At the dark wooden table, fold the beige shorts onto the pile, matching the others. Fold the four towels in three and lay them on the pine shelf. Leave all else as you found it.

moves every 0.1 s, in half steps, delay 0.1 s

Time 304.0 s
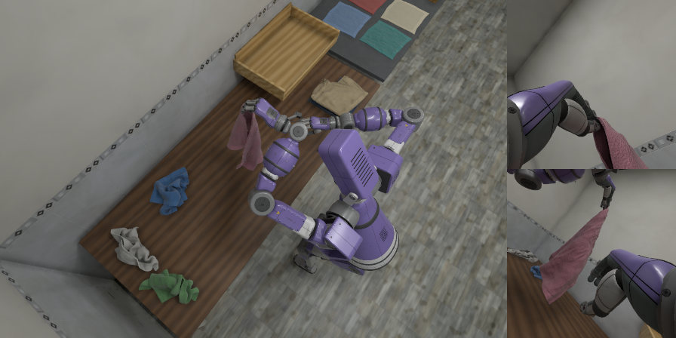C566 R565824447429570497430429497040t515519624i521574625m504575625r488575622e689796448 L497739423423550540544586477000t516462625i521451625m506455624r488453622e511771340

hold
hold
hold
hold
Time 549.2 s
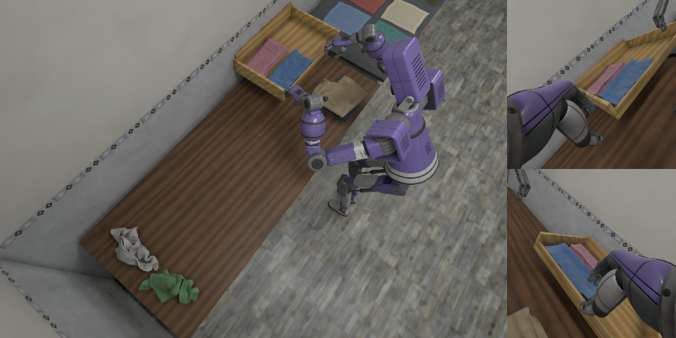C566 R611817565474597505405474519040t515519624i521574625m504574625r487575621e695831563 L554817489488597523546526415040t515481624i521426626m504426625r488425622e581833410

B501525504
B501526504
B501527504
B502529504
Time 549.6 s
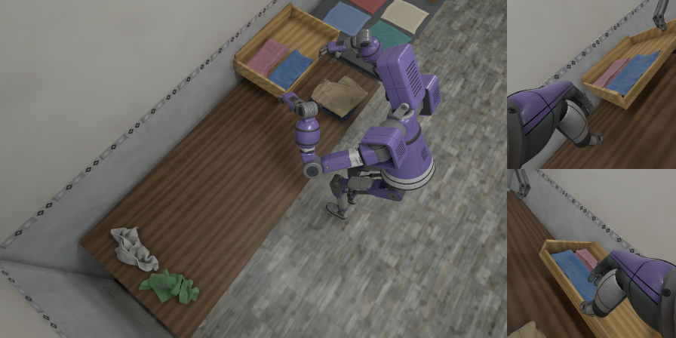C566 R604817557474597505405474518040t515519624i521574625m504574625r487575621e689831557 L548817480487597523546526415040t515481624i521426626m504426625r488425622e576833403

B502529505
B501530505
B501531505
B502532504
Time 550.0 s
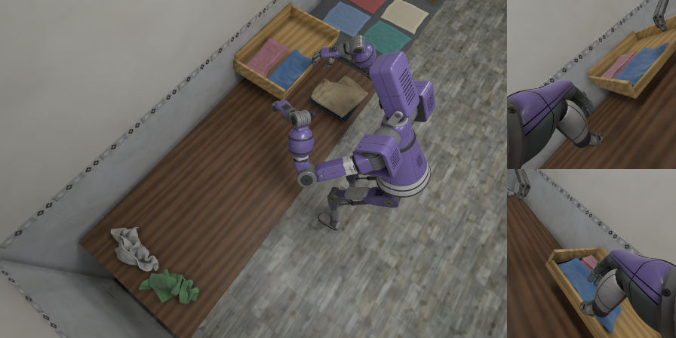C566 R592817544474597504405474517040t515519624i521574625m504574625r487575621e676831544 L538817467487597523548526416040t515481624i521426626m504426625r488425622e566833388

B502532504
B502533505
B502534506
B501535505
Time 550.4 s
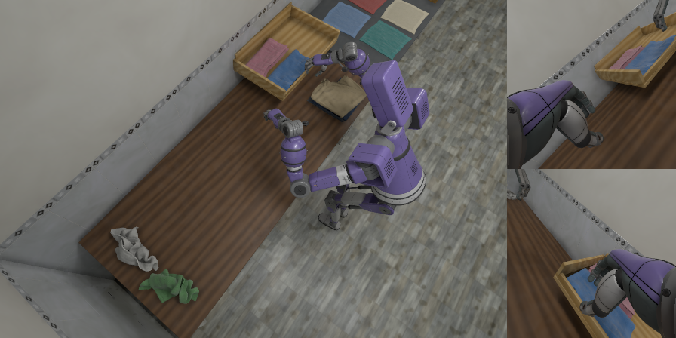C566 R581817532474597504405474515040t515519624i521574625m504574625r487575621e665831532 L528817453487597522549526417040t515481624i521426626m504426625r488425622e557833375

B501536505
B502537506
B502537506
B502537505
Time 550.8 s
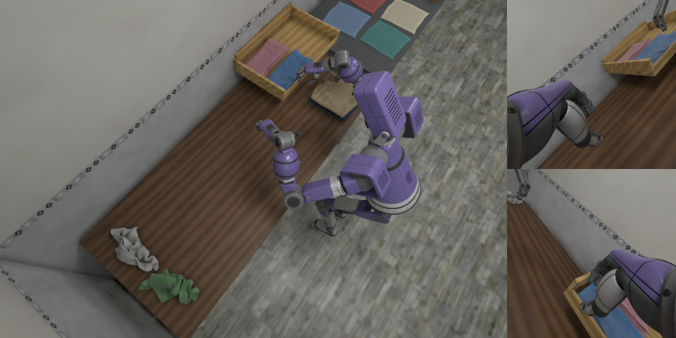C566 R569817517474596504404474513040t515519624i521574625m504574625r487575621e653831519 L517816438486597522550526418040t515481624i521426626m504426625r488425622e548833360

B502538505
B502538506
B502539506
B502539506
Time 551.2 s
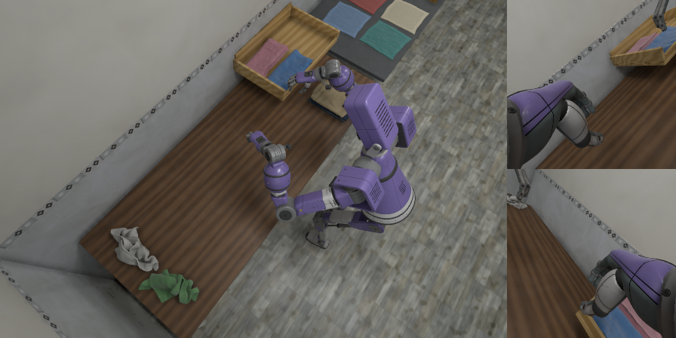C566 R559817504474597503404474512040t515519624i521574625m504574625r487575621e644831509 L508817424486597522552526418040t515481624i521426626m504426625r488425622e541833349

B502540506
B502540506
B502541506
B502541506
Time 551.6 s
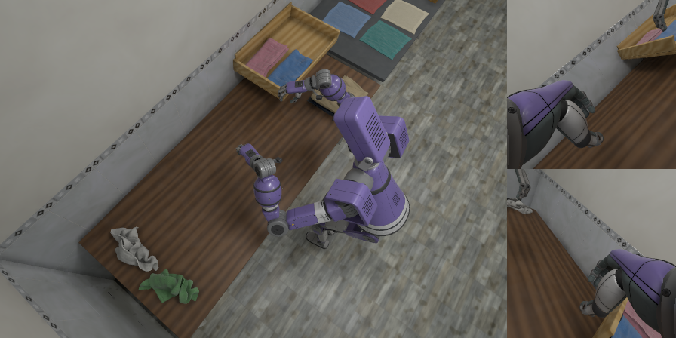C566 R546817488474597503404474510040t515519624i521574625m504574625r487575621e631831495 L497817407485597522553526419040t515481624i521426626m504426625r488425622e531833332

B502540506
B502540506
B501540506
B501541506
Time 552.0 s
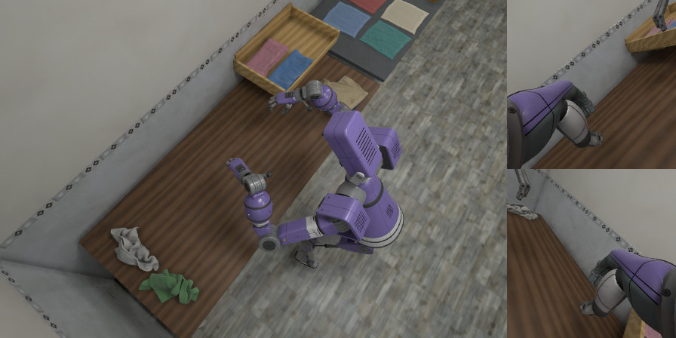C566 R532817470474597502404474508040t515519624i521574625m504574625r487575621e615831476 L484817388485597521555526421040t515481624i521426626m504426625r488425622e519833311

B502541506
B502540506
B502540506
B502540506
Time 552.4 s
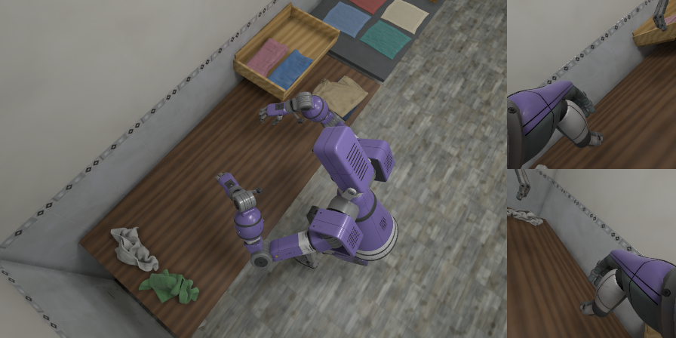C566 R520817453474597502404474507040t515519624i521574625m504574625r487575621e603831461 L474817370485597521556526422040t515481624i521426626m504426625r488425622e510833294

B502540506
B502540506
B502539506
B502538506
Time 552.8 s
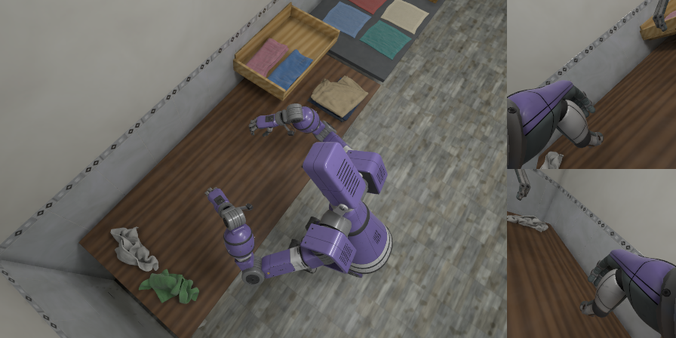C566 R508817436474597501404474505040t515519624i521574625m504574625r487575621e591831446 L464817352484597521558526423040t515481624i521426626m504426625r488425622e502833277

B502538506
B502538505
B502538505
B502537506
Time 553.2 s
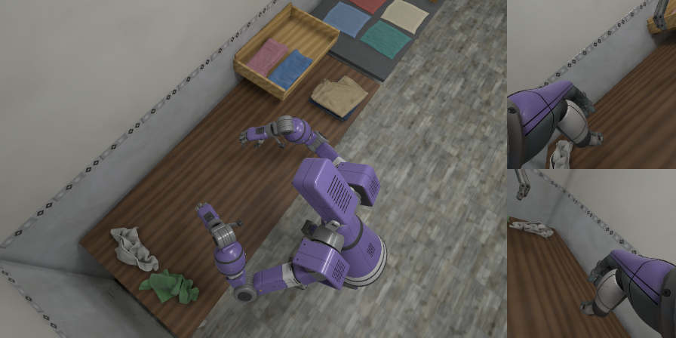C566 R499817422474597501404474503040t515519624i521574625m504574625r487575621e583831435 L456817338484597521559526424040t515481624i521426626m504426625r488425622e496833265

B502536506
B501536505
B501535505
B502534505
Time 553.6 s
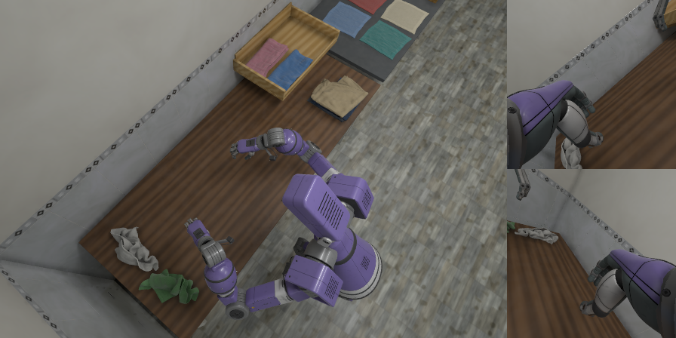C566 R489817407474597500403474502040t515519624i521574625m504574625r487575621e573831421 L447817321484597520560526425040t515481624i521426626m504426625r488425622e488833250

B502533505
B502532505
B501532505
B501531505
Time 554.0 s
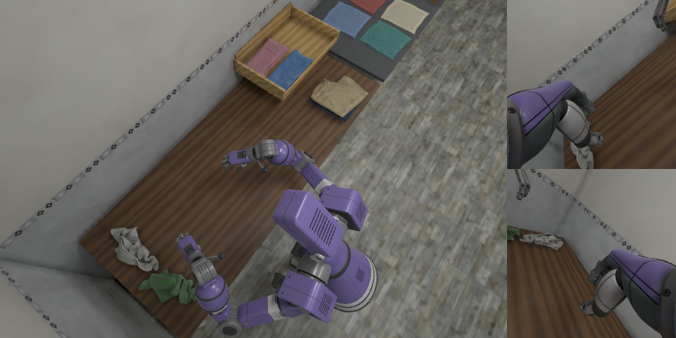C566 R480817392474597500403474500040t515519624i521574625m504574625r487575621e563831408 L439817306483597520561526425040t515481624i521426626m504426625r488425622e482833235

B501529504
B502528504
B502527504
B501526504
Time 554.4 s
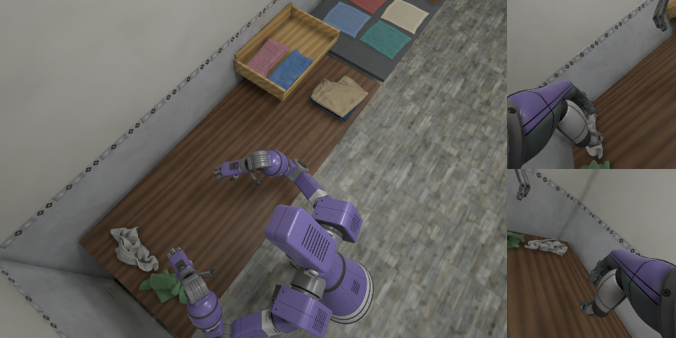C566 R472817379474597500403474499040t515519624i521574625m504574625r487575621e556831396 L433817293483596520562526426040t515481624i521426626m504426625r488425622e476833222

B501525504
B501525504
B501523503
B501522503
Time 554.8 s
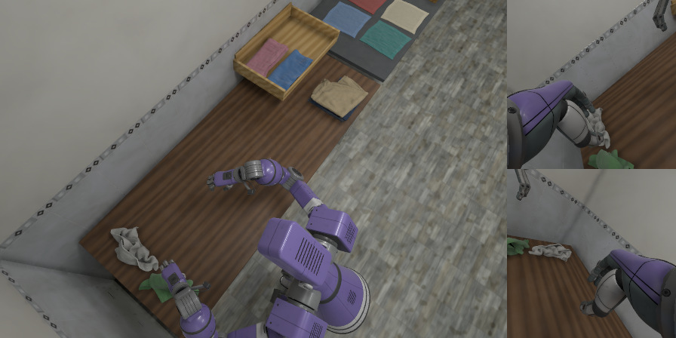C566 R466817368474596499404474498040t515519624i521574625m504574625r487575621e549831385 L427816281483597520563526427040t515481624i521426626m504426625r488425622e471833211

B501520503
B501519503
B501518503
B501517503
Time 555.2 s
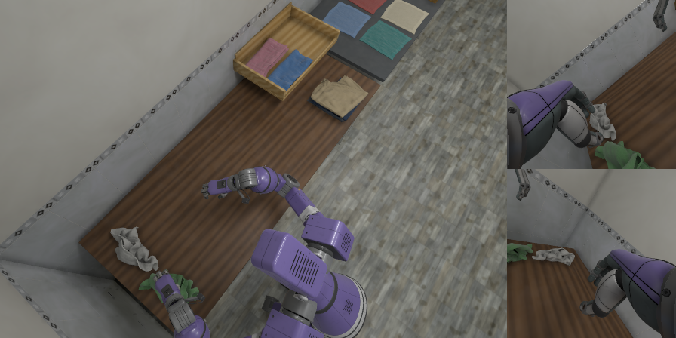C566 R460817358474597499404474497040t515519624i521574625m504574625r487575621e542831375 L422817270483597520564526428040t515481624i521426626m504426625r488425622e467833200

B501516502
B501515502
B501513502
B501511502
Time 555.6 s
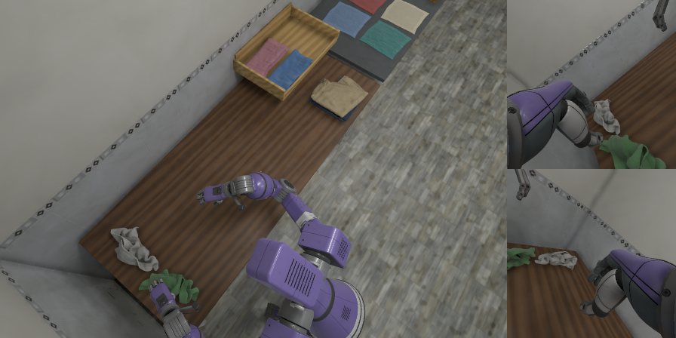C566 R456817351474597499404474496040t515519624i521574625m504574625r487575621e539831371 L419817264482597519564526428040t515481624i521426626m504426625r488425622e465833195

B500510501
B500509501
B500508501
B501506501
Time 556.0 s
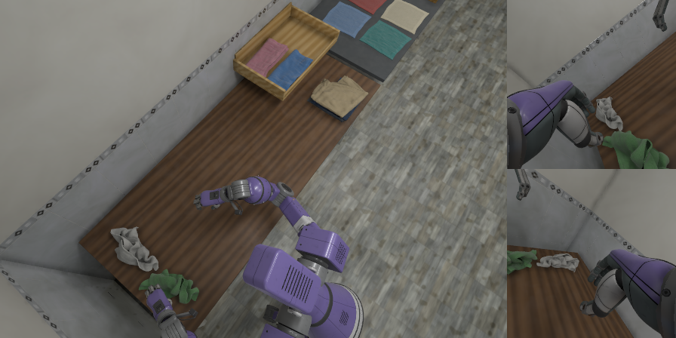C566 R453817346474597499404474496040t515519624i521574625m504574625r487575621e536831366 L417817259482596519565526429040t515481624i521426626m504426625r488425622e463833190

B501504501
B500503501
hold
hold
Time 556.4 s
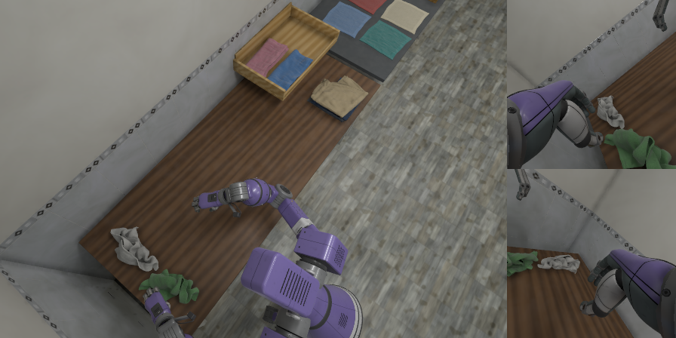C566 R452817345474597499404474495040t515519624i521574625m504574625r487575621e535831364 L416817257482597519565526429040t515481624i521426626m504426625r488425622e462833188

B500501500
B500502500
B500503500
B501504500
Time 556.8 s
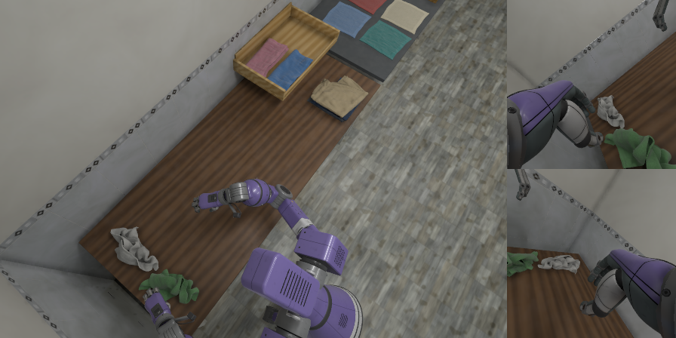C566 R452817344474597499404474495040t515519624i521574625m504574625r487575621e535831364 L416817256482597519565526429040t515481624i521426626m504426625r488425622e462833187

B501504501
B500505501
B500506501
B500507501
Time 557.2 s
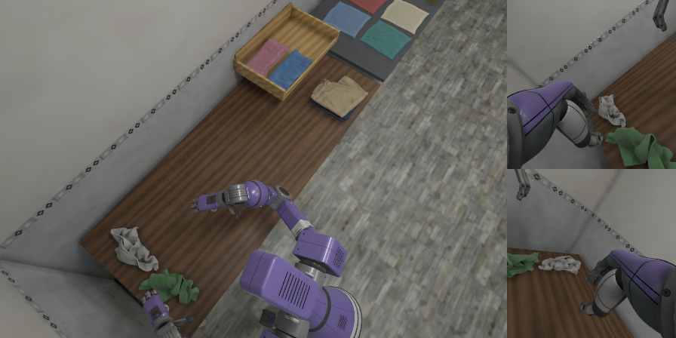C566 R451817342474597499404474495040t515519624i521574625m504574625r487575621e534831362 L415817255482597519565526429040t515481624i521426626m504426625r488425622e461833186

B500507501
B501508501
B501509501
B500509501
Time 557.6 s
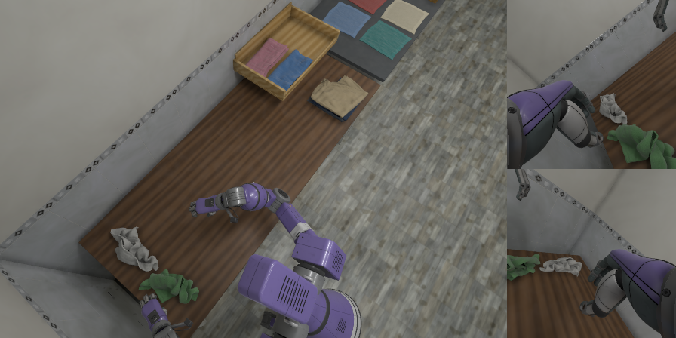C566 R449817339474596498404474495040t515519624i521574625m504574625r487575621e531831358 L413816251482597519565526429040t515481624i521426626m504426625r488425622e459833182

B500509502
B501510502
B501511502
B500510501
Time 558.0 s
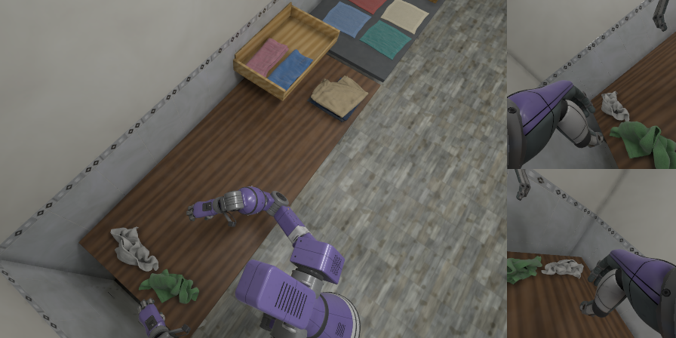C566 R447817334474596498404474494040t515519624i521574625m504574625r487575621e529831354 L411816246482597519566526429040t515481624i521426626m504426625r488425622e458833177

B500510501
B501511501
B501511502
B501510502
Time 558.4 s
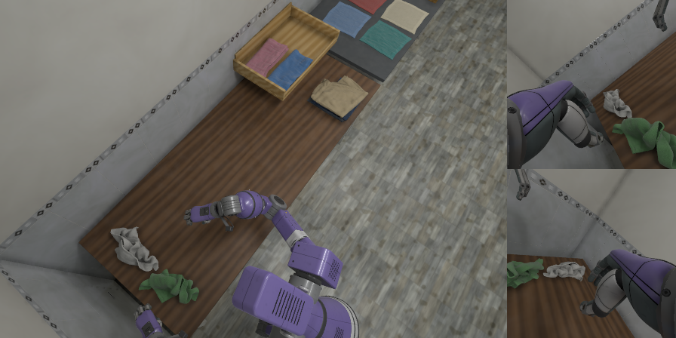C566 R445816330474596498404474494040t515519624i521574625m504574625r487575621e527831351 L410816242482596519566526430040t515481624i521426626m504426625r488425622e456833174

B500510502
B500510501
B500510501
B501509501
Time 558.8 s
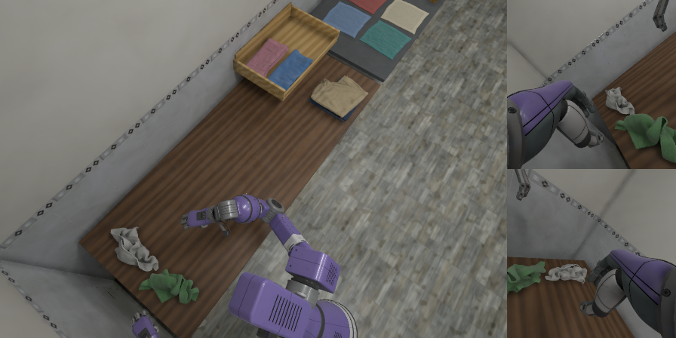C566 R442817326474597498404474493040t515519624i521574625m504574625r487575621e525831347 L408816237482597519566526430040t515481624i521426626m504426625r488425622e455833169

B501509502
B501508502
B500507501
B500507501
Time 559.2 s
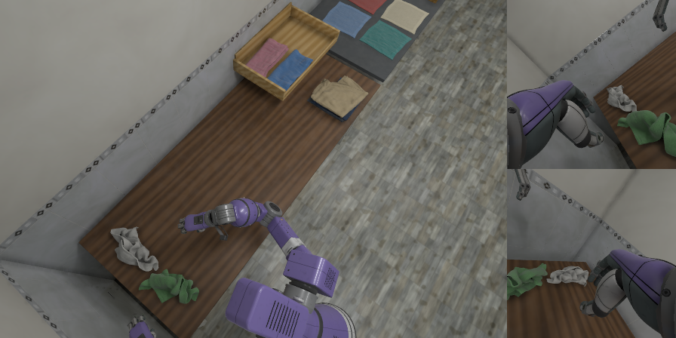C566 R440817321474597498404474493040t515519624i521574625m504574625r487575621e522831342 L406817232482597519567526430040t515481624i521426626m504426625r488425622e453833165

B500506501
B500505501
B500504500
B501504500
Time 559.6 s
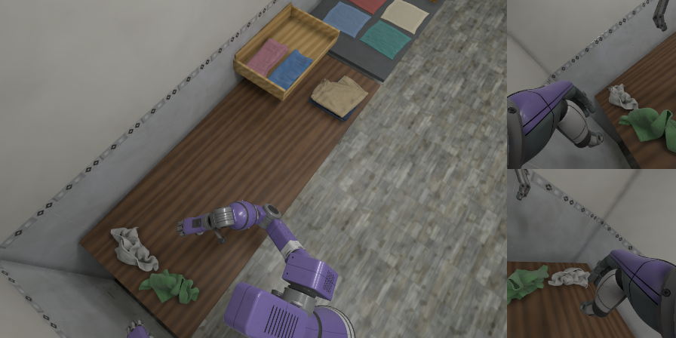C566 R439817319474597498404474493040t515519624i521574625m504574625r487575621e521831341 L405817230482597519567526430040t515481624i521426626m504426625r488425622e452833163

hold
B500502501
hold
hold
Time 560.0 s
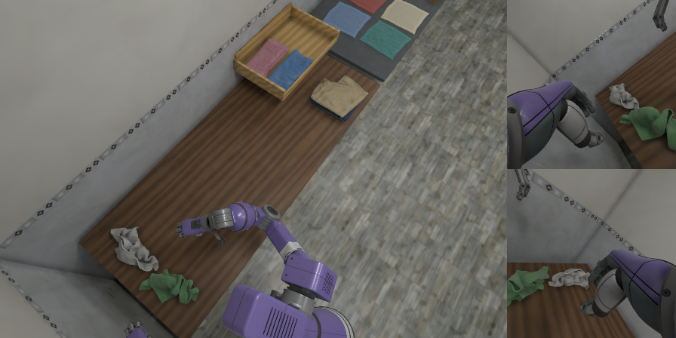C566 R438817317474597498404474493040t515519624i521574625m504574625r487575621e520831339 L404817229482597519567526431040t515481624i521426626m504426625r488425622e452833161

hold
hold
hold
hold
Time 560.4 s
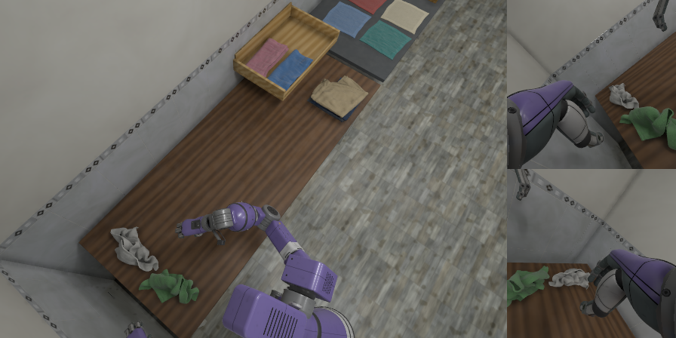C566 R438817317474597498404474493040t515519624i521574625m504574625r487575621e520831339 L404817229482597519567526431040t515481624i521426626m504426625r488425622e452833161

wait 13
B499499498
B493494487
B483486470
B472479454
